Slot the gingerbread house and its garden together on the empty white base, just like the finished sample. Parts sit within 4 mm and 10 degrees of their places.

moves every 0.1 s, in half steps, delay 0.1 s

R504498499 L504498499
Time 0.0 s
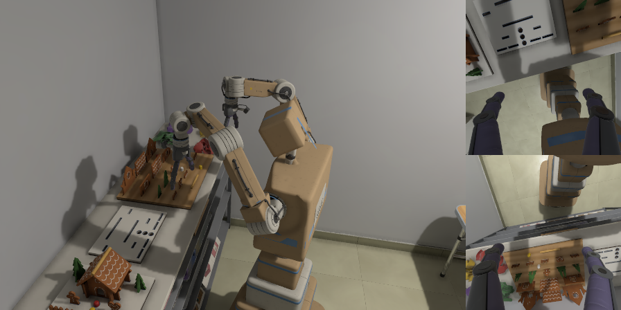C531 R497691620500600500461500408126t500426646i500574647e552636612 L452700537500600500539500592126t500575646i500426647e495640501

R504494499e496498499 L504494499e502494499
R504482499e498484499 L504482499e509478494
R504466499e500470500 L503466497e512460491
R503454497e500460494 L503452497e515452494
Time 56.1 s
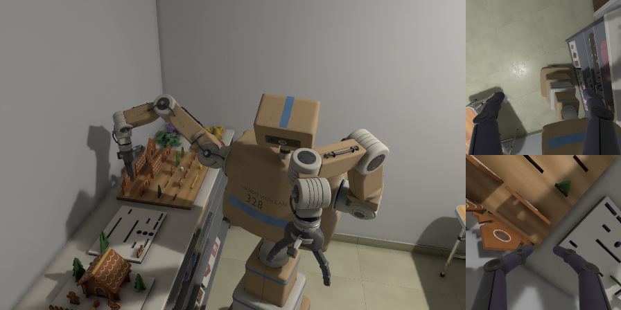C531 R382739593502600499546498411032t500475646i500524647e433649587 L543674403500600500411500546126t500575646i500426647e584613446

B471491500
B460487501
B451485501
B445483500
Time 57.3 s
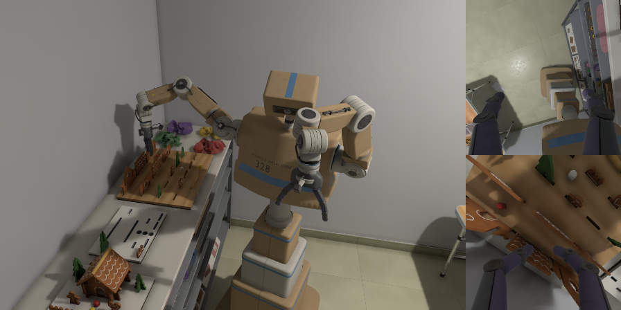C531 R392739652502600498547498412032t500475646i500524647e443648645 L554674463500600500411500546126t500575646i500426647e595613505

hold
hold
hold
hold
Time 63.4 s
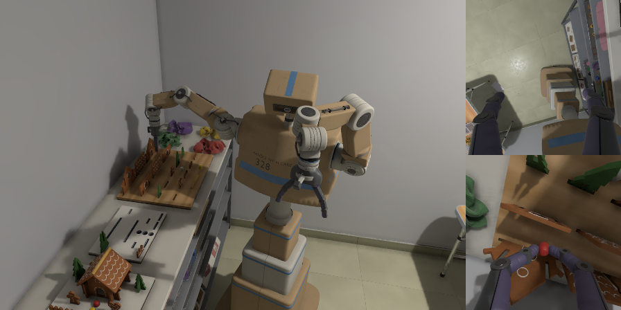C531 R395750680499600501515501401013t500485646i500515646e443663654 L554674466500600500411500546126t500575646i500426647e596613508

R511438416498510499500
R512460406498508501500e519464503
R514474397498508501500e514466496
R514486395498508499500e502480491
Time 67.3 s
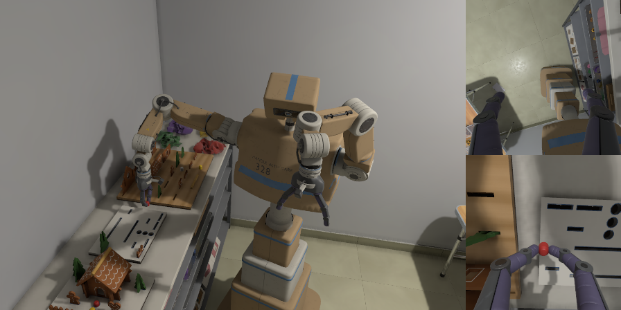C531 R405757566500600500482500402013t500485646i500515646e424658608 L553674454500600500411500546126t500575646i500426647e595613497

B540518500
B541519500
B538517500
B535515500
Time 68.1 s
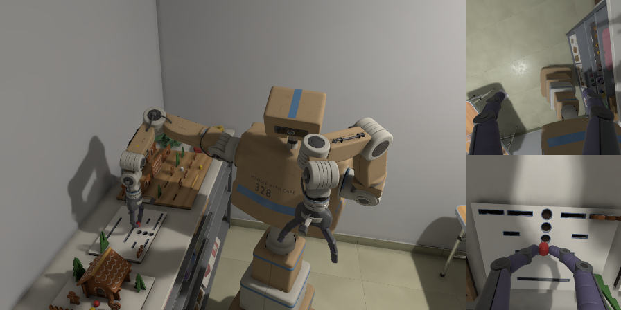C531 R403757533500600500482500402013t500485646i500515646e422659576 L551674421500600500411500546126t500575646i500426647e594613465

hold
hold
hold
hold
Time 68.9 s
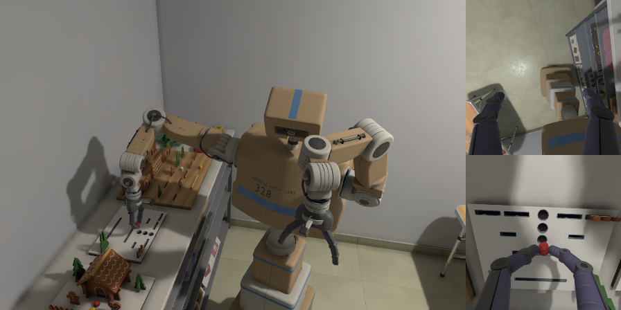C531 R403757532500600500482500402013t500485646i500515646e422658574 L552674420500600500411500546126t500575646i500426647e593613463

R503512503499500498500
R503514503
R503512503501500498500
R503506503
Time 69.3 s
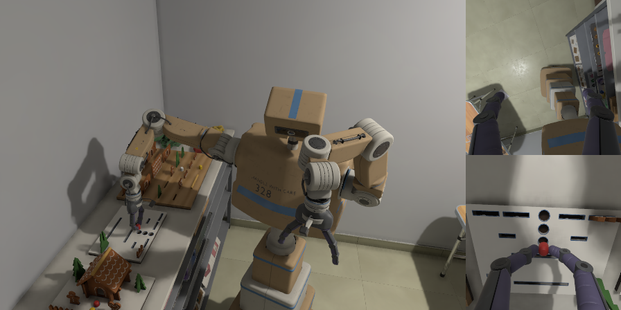C531 R403760532501600500482500402013t500485646i500515646e421660574 L551674420500600500411500546126t500575646i500426647e593613463

hold
hold
hold
hold
hold
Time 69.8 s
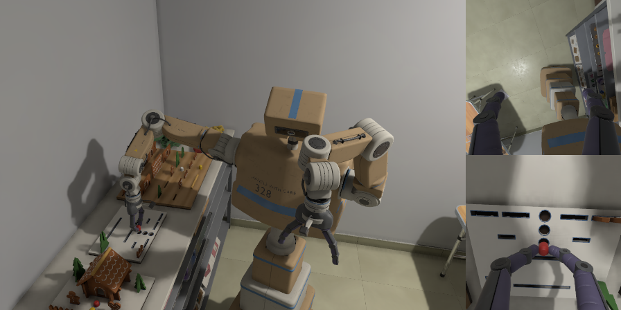C531 R403761532502600501482501402013t500485646i500515646e421660573 L552674420500600500411500546126t500575646i500426647e593613463

R504496499
hold
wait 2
R503502503
R503508503501500502500
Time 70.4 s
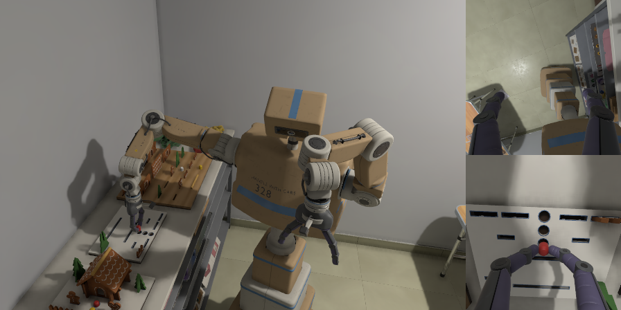C531 R403761532502600501482501402013t500485646i500515646e421660572 L552674420500600500411500546126t500575646i500426647e593613463

R503510503
R504508501
R502506501
R503504503
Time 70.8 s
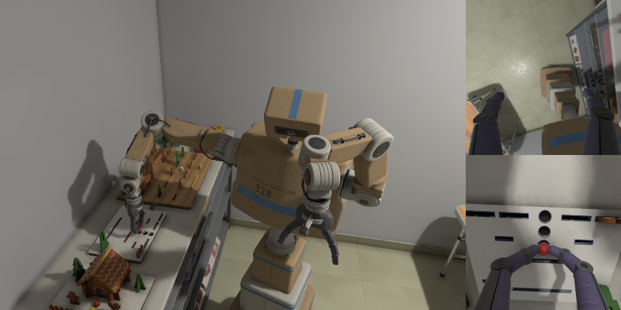C531 R403764532501600501482501402013t500485646i500515646e421661571 L552674420500600500411500546126t500575646i500426647e593613463

R502504501
R502502501
R502500501
hold
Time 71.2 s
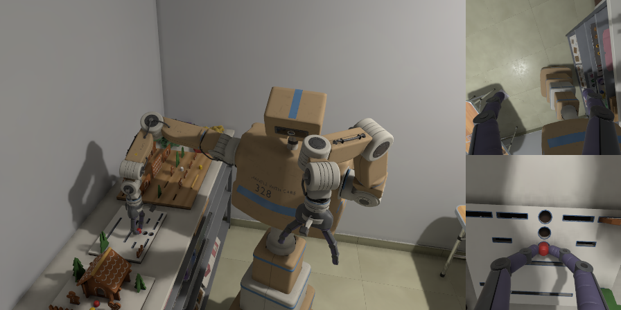C531 R403766532501600501482501402013t500485646i500515646e420661571 L552674420500600500411500546126t500575646i500426647e593613463

hold
hold
Rt500505498i500494498
Rt500499500i500499500
Rt500498500i500502500
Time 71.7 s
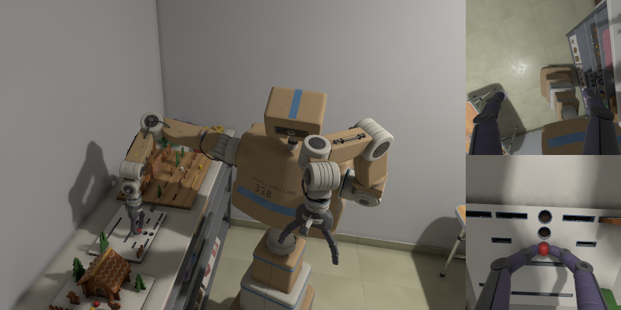C531 R403766532501600501482501402014t500485646i500516647e420661571 L552674420500600500411500546126t500575646i500426647e593613463

Rt500496500i500504500
Rt500492500i500508500
Ri500508500
Ri500505500
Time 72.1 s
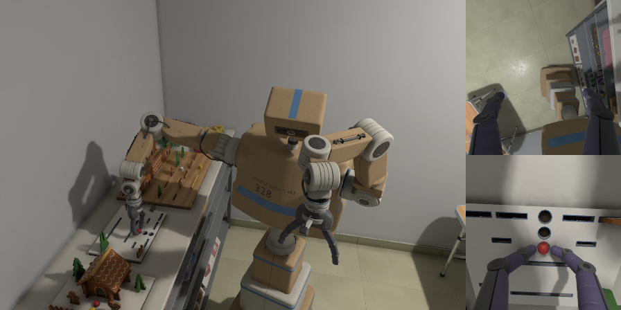C531 R403766532501600501482501402025t500479646i500521647e420661571 L552674420500600500411500546126t500575646i500426647e593613463

hold
hold
hold
R504484501
R504466501
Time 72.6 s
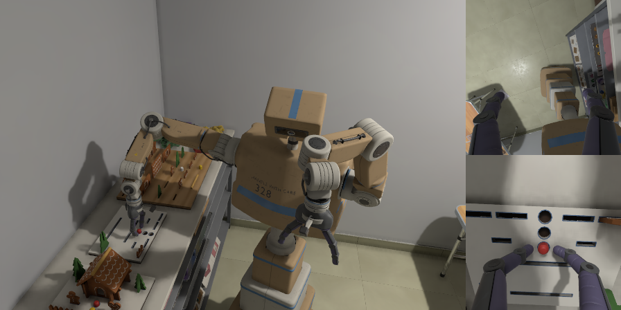C531 R403766532501600501482501402032t500475646i500524647e420661571 L552674420500600500411500546126t500575646i500426647e593613463

R504446509
R507428519
R512424536e521474546
R517438557e530458550
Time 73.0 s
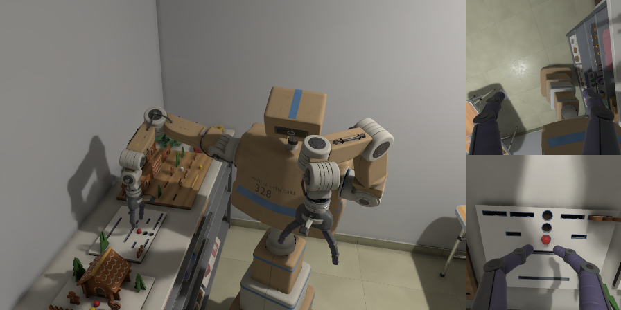C531 R404753534501600500482500402032t500475646i500524647e422659577 L552674420500600500411500546126t500575646i500426647e593613463

R521454573e538448550
R524470589e547446554
R527482602500498500500e556448555
R531494608
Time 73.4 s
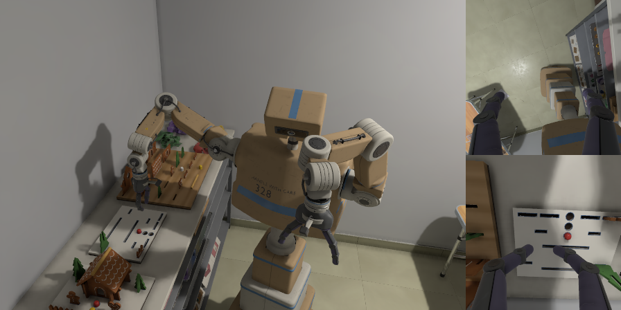C531 R408745551500600500483500402032t500475646i500524647e431648589 L552674420500600500411500546126t500575646i500426647e593613463

R533502609
R531506610
R531506608
R530506606
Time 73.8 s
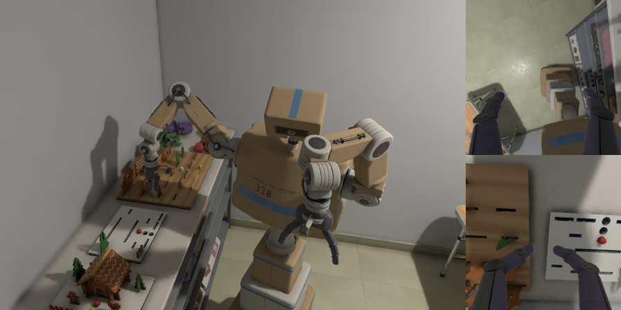C531 R414746575500600500483500401032t500475646i500524647e445639601 L552674420500600500411500546126t500575646i500426647e593613463

R530508606
R529508608
R529506608
R530506606501500502500
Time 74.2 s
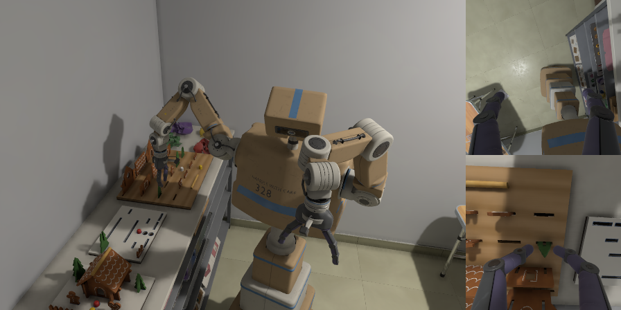C531 R419748599501600500483500401032t500475646i500524647e456637608 L552674420500600500411500546126t500575646i500426647e593613463

R531508608
R531508608
R529508610
R528508606
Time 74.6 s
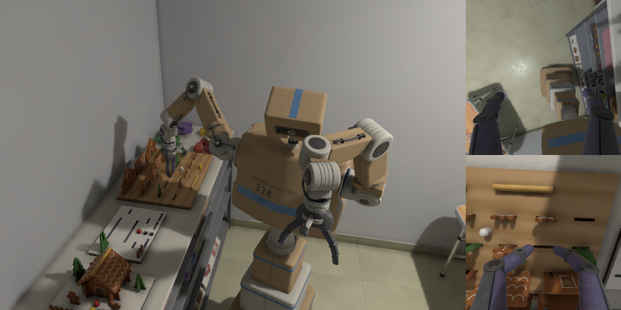C531 R425751620500600499483499401032t500475646i500524647e463638613 L552674420500600500411500546126t500575646i500426647e593613463

R530510606
R529512600
R526516588
R519518565
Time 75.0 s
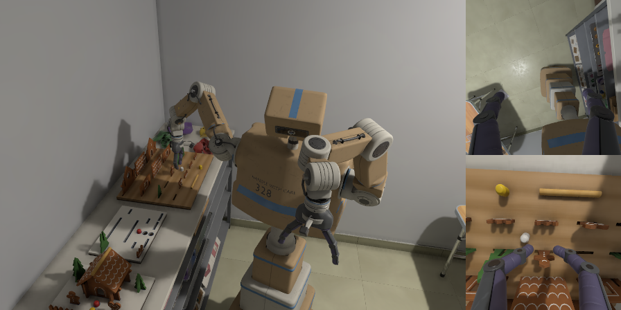C531 R431754645500600499483499401032t500475646i500524647e466644618 L552674420500600500411500546126t500575646i500426647e593613463

R511516541
R507510519
hold
hold
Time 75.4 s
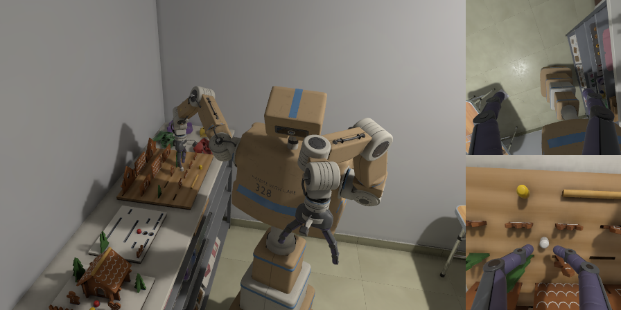C531 R433758653500600499483499401032t500475646i500524647e465650621 L552674420500600500411500546126t500575646i500426647e593613463

hold
hold
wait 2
R500498500
hold
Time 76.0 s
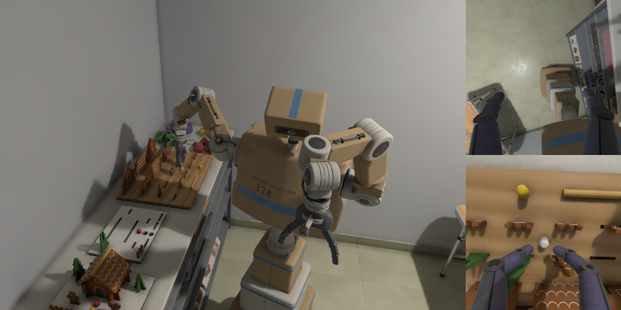C531 R433757653500600500483500401032t500475646i500524647e465650621 L552674420500600500411500546126t500575646i500426647e593613463

hold
hold
R503510497
R503524497
R502526499
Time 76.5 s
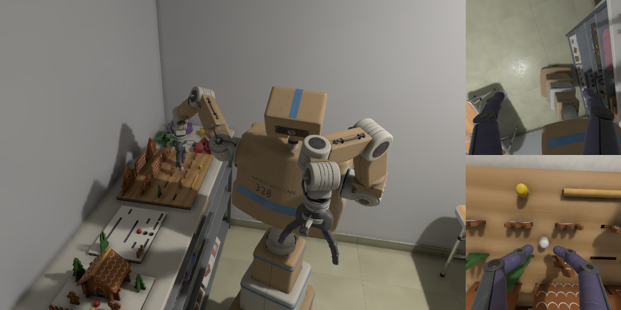C531 R433759653500600500483500401032t500475646i500524647e465651621 L552674420500600500411500546126t500575646i500426647e593613463

R502522499500498500500
R502512499
hold
hold
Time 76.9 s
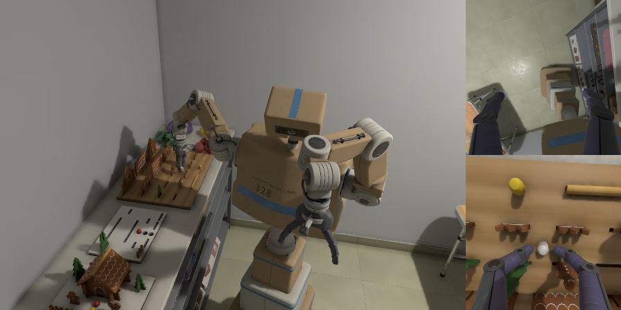C531 R433764652500600500484500401032t500475646i500524647e464655622 L552674420500600500411500546126t500575646i500426647e593613463

Rt500505500i500495500
hold
Rt500505500i500495500
Rt500505500i500495500
Rt500505500i500495500
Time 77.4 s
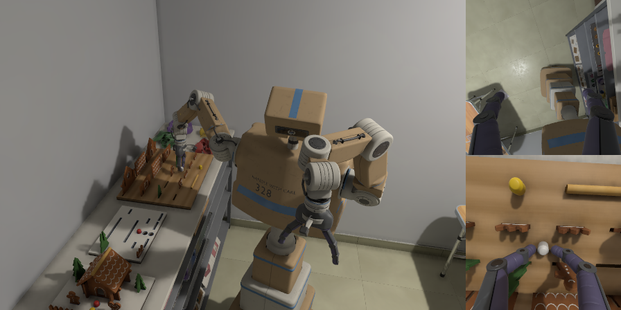C531 R433764652500600500484500401023t500480646i500520647e464655622 L552674420500600500411500546126t500575646i500426647e593613463

Rt500505500i500495500
Rt500505500i500494500
Rt500502499i500496498
Rt500505497i500491496
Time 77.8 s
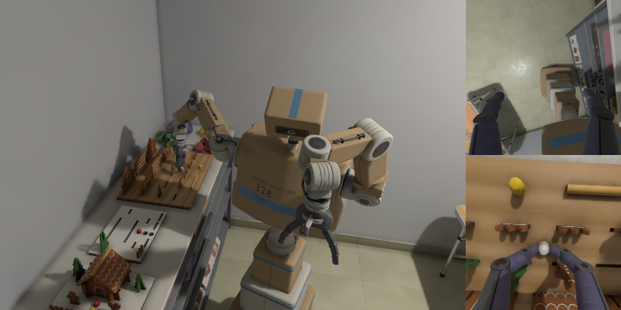C531 R433764652500600500484500401016t500484646i500516647e464654622 L552674420500600500411500546126t500575646i500426647e593613463

Rt500508496i500486494
Ri500487495
Rt500509497e488498495
Re480492489
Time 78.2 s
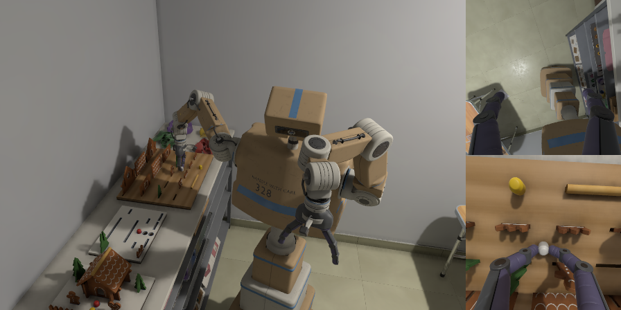C531 R433764652500600500484500401014t500484646i500515646e464655622 L552674420500600500411500546126t500575646i500426647e593613463

Re476492486
R504492499e477490485
R503478495e488480487
R500464485
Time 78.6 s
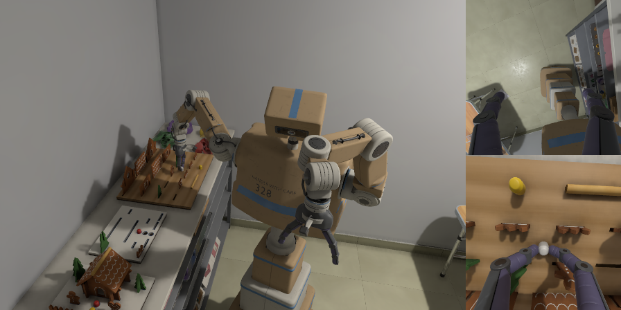C531 R433764652500600500484500401013t500485646i500515646e459652619 L552674420500600500411500546126t500575646i500426647e593613463

R498462461
R493466436e492452471
R490474414e487454466
R489484404498502501500
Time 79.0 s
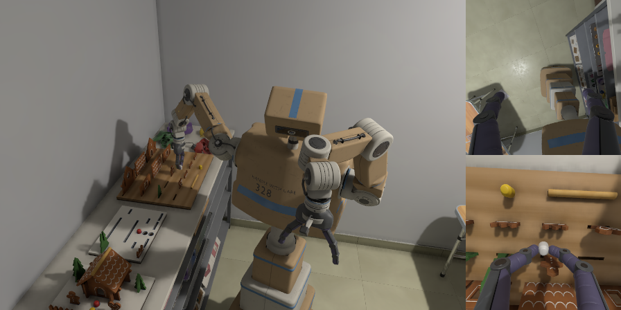C531 R432756644500600500484500401013t500485646i500515646e459643614 L552674420500600500411500546126t500575646i500426647e593613463

R487488398
R487492396
R487496396
R489498395
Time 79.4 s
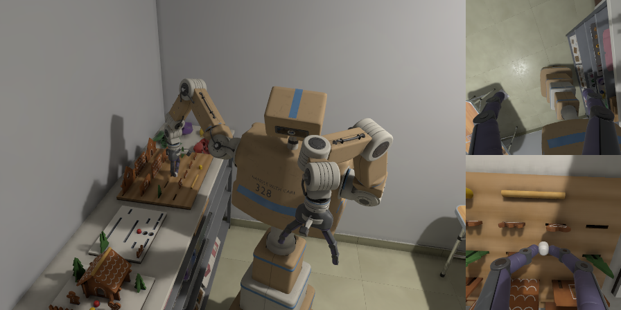C531 R429754625500600500483500401013t500485646i500515646e456635607 L552674420500600500411500546126t500575646i500426647e593613463

R490496399
R487496398
R488498400
R489498395
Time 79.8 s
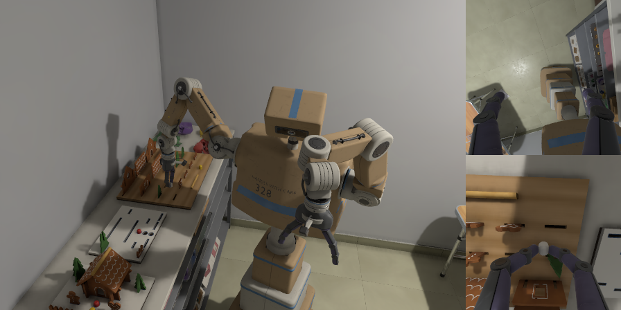C531 R425754599500600500483500401013t500485646i500515646e452633602 L552674420500600500411500546126t500575646i500426647e593613463

R489496397
R489496395
R487498396
R487498396
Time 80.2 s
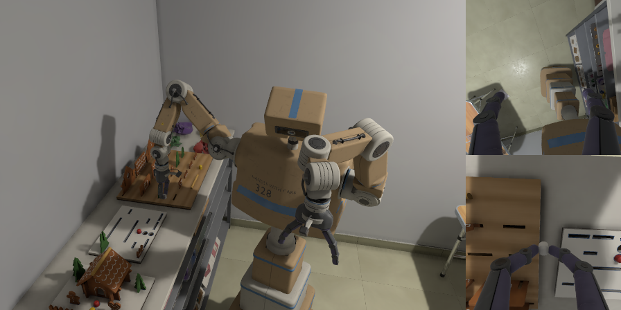C531 R423754576500600500483500401013t500485646i500515646e444635595 L552674420500600500411500546126t500575646i500426647e593613463

R487498398
R487498396
R487502398
R489508397e448564452
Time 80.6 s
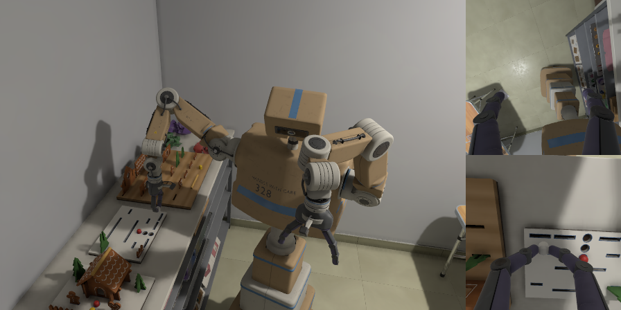C531 R419754553500600500483500401013t500485646i500515646e433643588 L552674420500600500411500546126t500575646i500426647e593613463

R490514407e453566446
R491518428e466550449
R495522452e478530456
R501522473
